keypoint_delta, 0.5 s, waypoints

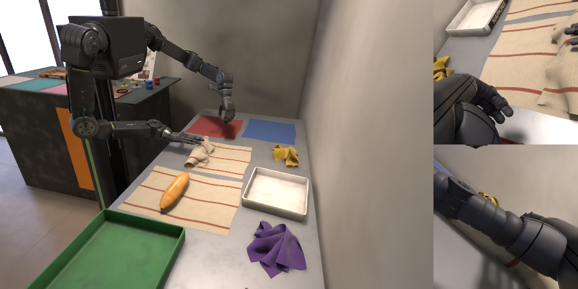R -110 575 1005, 54 83 -15, 80 -56 -22, 81, tips 103 1 27, 22 119 83, 4 132 82, -15 120 84, -34 105 69. L 40 471 1144, -25 97 7, -48 -18 86, 32, tips 13 -17 104, 17 -61 105, 3 -62 106, -10 -63 102, -23 -64 92. Base. Camera 1383, 1 48 88, 100 -3 0

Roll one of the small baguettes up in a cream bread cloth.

R499510501507496497498499500t500501499m500500500r500500499l499500499 L500500500502501496498499504t500499500i500500501m500500500r500500500l500500500 B500500500
